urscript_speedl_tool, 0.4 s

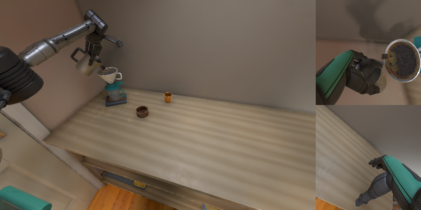R 498 247 91, 0 100 0, 26 0 96, 96, tips 15 -12 123, 21 106 124, 4 106 125, -13 107 122, -28 104 102. L -354 195 621, -60 80 -8, 16 2 -99, 71, tips 17 -4 126, 21 -89 126, 4 -90 126, -12 -84 121, -27 -86 109. Base. Head 15 33. Camera 479, -2 64 77, 100 4 0

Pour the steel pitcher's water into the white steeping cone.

speedl(in_tool([0.000, 0.000, 0.000, 0.00, 0.00, 0.00]), a=5) # right
rq_move(0) # right
set_thumb([0.000, 0.000, 0.000]) # right
set_index([0.000, 0.000, 0.000]) # right
set_middle([0.000, 0.000, 0.000]) # right
set_ring([0.000, 0.000, 0.000]) # right
set_little([0.000, 0.000, 0.000]) # right
speedl(in_tool([0.000, 0.000, 0.000, 0.00, 0.00, 0.00]), a=5) # left
rq_move(107) # left
set_thumb([0.000, 0.000, 0.000]) # left
set_index([0.000, 0.000, 0.000]) # left
set_middle([0.000, 0.000, 0.000]) # left
set_ring([0.000, 0.000, 0.000]) # left
set_little([0.000, 0.000, 0.000]) # left
set_base([0.000, 0.000, 0.000])
set_head([0.00, 0.00])
